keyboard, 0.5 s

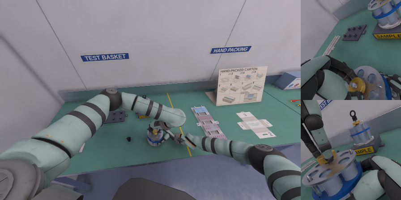R 29 608 303, -91 34 -24, -25 0 97, 72, tips 12 -2 105, 17 88 105, 4 78 106. L 19 536 301, 0 100 -1, 97 0 -26, 22, tips 12 -21 104, 20 -57 105, 6 -56 106. Base. Camera 640, -1 69 73, 100 2 0

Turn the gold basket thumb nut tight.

R> x15 middle 0 1 -1 L> d1 w2 q5 z2 thumb -5 29 11 index 3 -20 7 middle 1 -13 5
